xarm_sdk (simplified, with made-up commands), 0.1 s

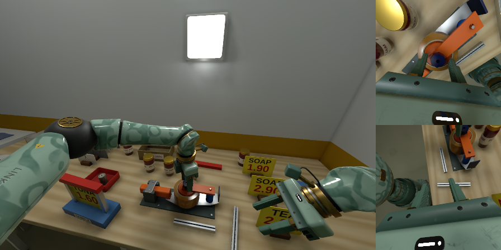R 420 -138 989, 1 71 -71, 100 0 1, 50. L 549 87 926, 0 -1 -100, -85 -52 1, 50. Base. Camera 177 16 1357, 89 16 -42, 18 -98 0
right.set_servo_cartesian([419.5, -138.4, 989.2, 178.9, -44.9, 90.6])
right.set_gripper_position(383)
left.set_servo_cartesian([548.7, 87.5, 926.0, 179.7, -0.7, -58.4])
left.set_gripper_position(389)
base.move(0.0, 0.0, 0.0)

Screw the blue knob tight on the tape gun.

left.set_servo_cartesian([549.3, 87.4, 925.7, 179.3, -0.4, -30.7])
base.move(-0.1, 0.0, 0.0)
